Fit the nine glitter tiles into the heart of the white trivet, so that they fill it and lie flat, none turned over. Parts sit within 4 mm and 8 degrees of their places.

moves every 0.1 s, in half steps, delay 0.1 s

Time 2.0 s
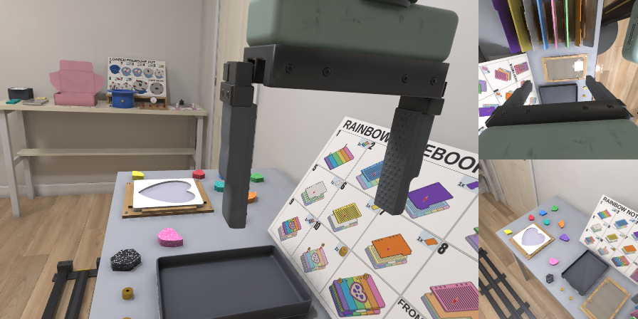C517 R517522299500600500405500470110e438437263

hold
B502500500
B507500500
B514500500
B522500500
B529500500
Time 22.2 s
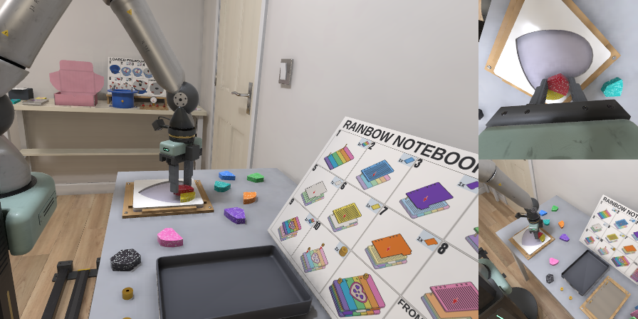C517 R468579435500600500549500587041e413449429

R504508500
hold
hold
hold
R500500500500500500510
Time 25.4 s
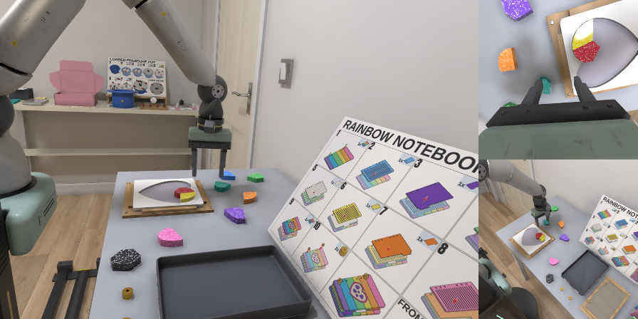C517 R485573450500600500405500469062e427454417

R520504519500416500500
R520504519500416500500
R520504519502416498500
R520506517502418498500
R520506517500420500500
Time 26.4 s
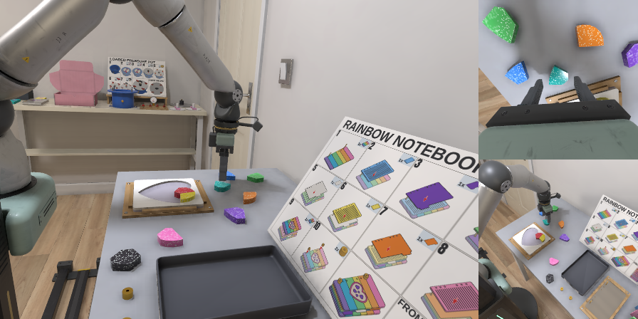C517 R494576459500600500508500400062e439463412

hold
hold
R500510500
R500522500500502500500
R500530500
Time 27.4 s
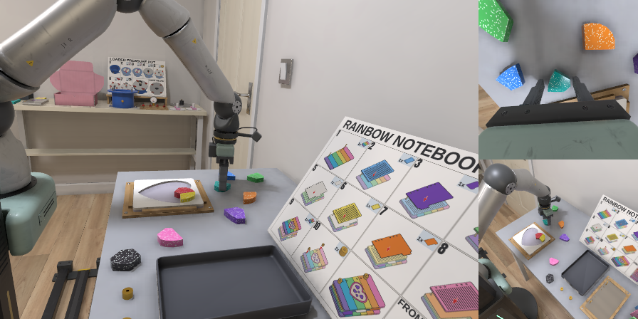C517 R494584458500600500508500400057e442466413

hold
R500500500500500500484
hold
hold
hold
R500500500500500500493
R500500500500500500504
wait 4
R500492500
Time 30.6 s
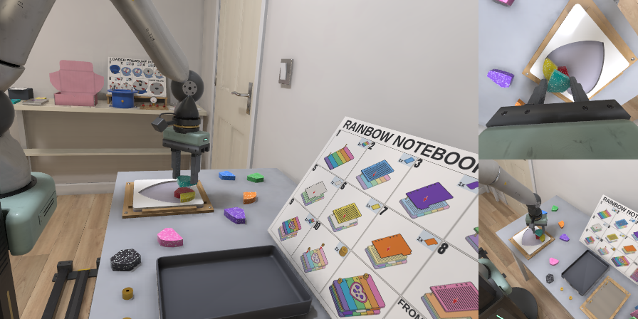C517 R469572431500600500421500561046e411444415

R473506470500576500500
R479506477498556500500
R488508486498532500500
R495510495500514500500
R498514498
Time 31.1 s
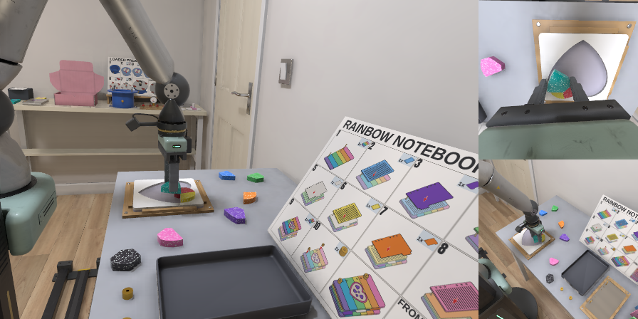C517 R463574425500600500463500593046e409443416

R500510498
R500504500500500500500
hold
hold
hold
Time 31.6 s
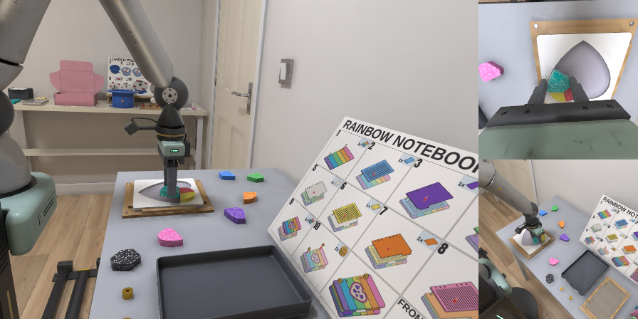C517 R463576425500600500463500593046e410444416

hold
R500500500500502500500
R500504500
R500508500
R500510500
R502510502
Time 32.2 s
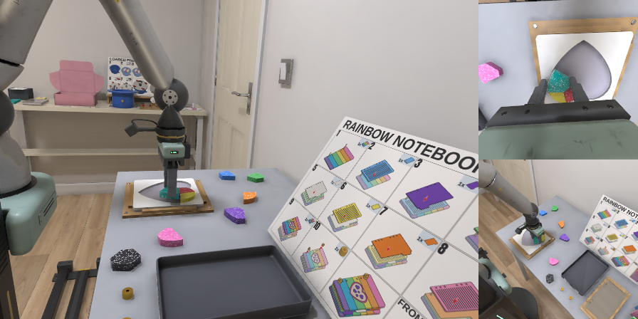C517 R463577425500600500464500593046e411444416

R501510504
R502510502
R500510500
R502508498
R502506496
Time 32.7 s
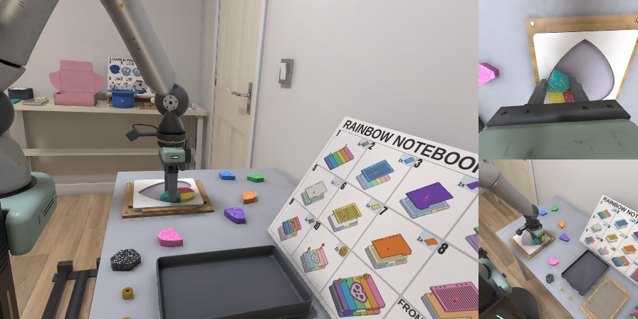C517 R463580425500600500464500593046e414446417

R502504498
hold
hold
hold
R500500500500500500510
R500500500500500500505
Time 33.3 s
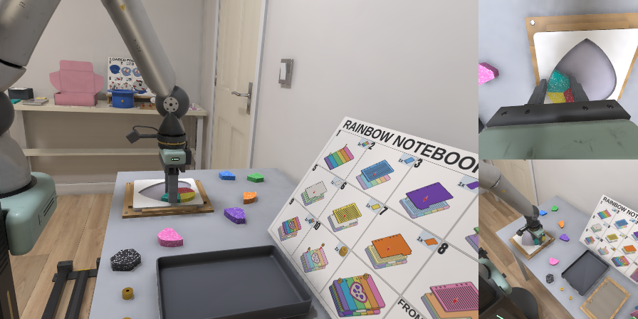C517 R464580425500600500464500593054e414446417

hold
hold
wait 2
R500494500
R500486500
R500476500
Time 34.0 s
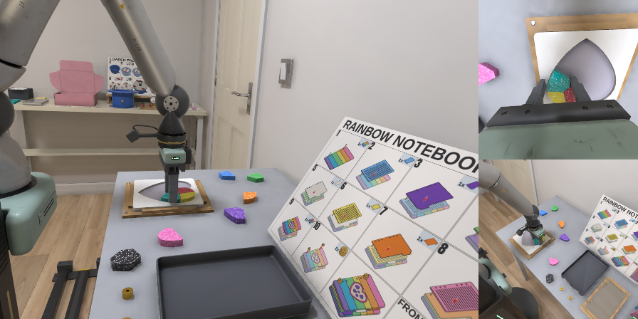C517 R464579425500600500464500593051e413445417

R502470502500498500500
R507478511500490500500
R515488526500476500503
R530492550500454500500
R543494572500434500503
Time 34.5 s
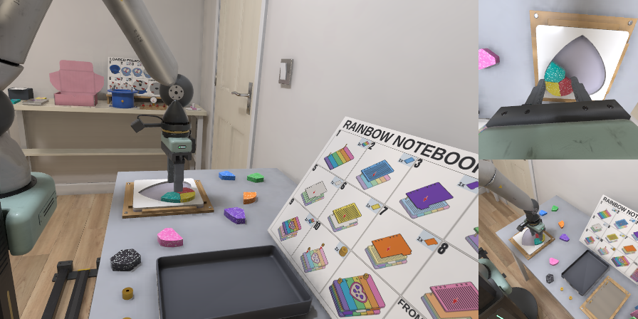C517 R466574429500600500451500587054e411444417

R552498587500422500500
R553498593500416500500e546528518
R553500593500416500500
R553502591500416500500
R553504595502414500500
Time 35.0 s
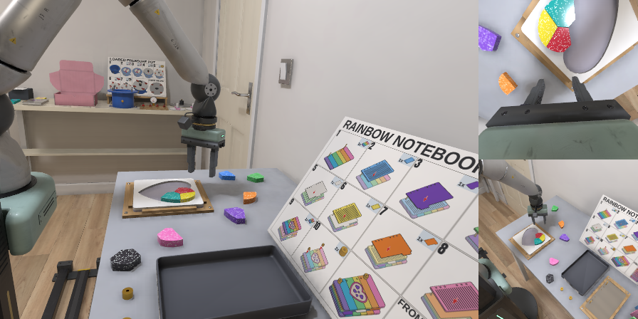C517 R482573456500600499402500520055e424453424

R553506593502416500503
R552508587500422498500
R546510580500428498500
R535510559502446500500
R522510535502468500500
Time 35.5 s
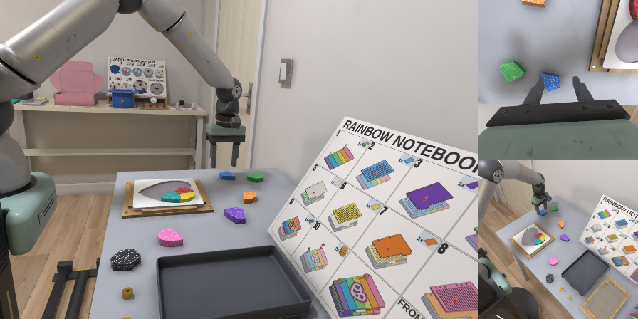C517 R495575479499600500412499452058e437467431

R508506515500486498500
R501502506
hold
hold
hold
R500510498
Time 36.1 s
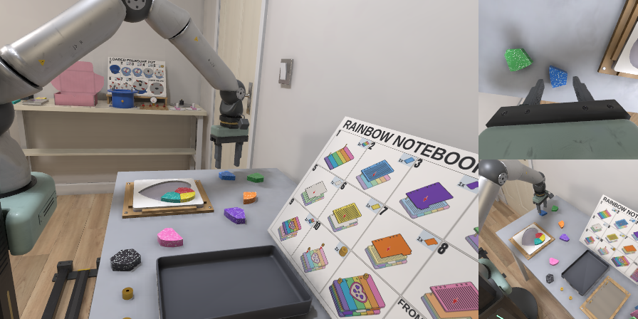C517 R496576481500600500416500446058e438468432

R500522498
R500528498
R498528500500498500494
R500522500
R500514500
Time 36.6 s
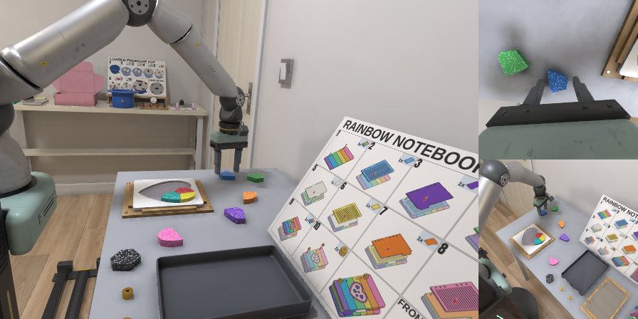C517 R496582481500600500416500446058e440471433

R500506500
hold
R500500500500500500484
hold
R500500500500500500493
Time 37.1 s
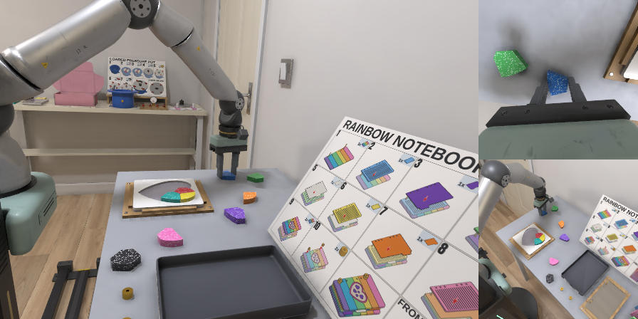C517 R496584481500600500416500446040e441471433

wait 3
R500492500
R500482500
R500472500
R500466498500502500500
R495464493500510500500
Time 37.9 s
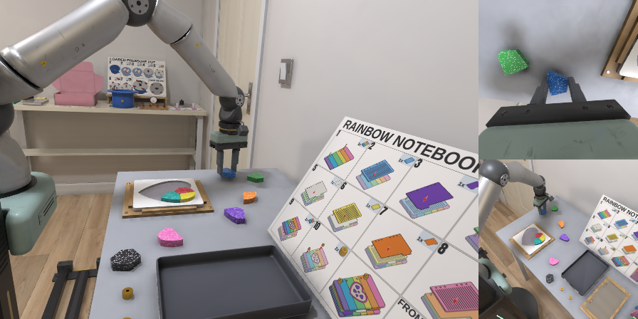C517 R496579481500600500416500446040e439469432

R486468484500524500500
R475476471500544500500
R463482457500562502500
R456488450500572502500
R454494446500578500500
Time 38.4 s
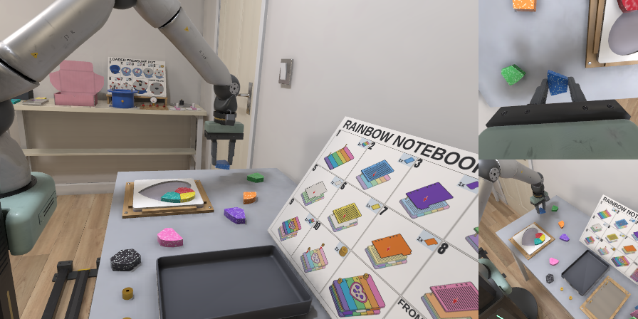C517 R489572473500600500401500483040e429459429

R455496444500580500500
R454496446500580500500
R454498446500580502500
R454498446500580502500
R455500444498580500500e462476483
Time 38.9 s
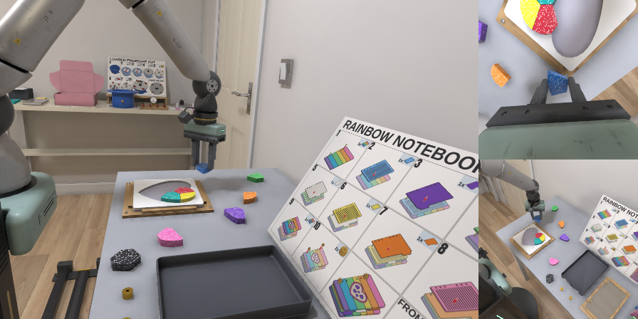C517 R476571457500600500418500557040e417450426

R455500444498580500500e464478483
R455502444500580502500
R454502446500580500500
R454504446500580500500
R454504446500578500500
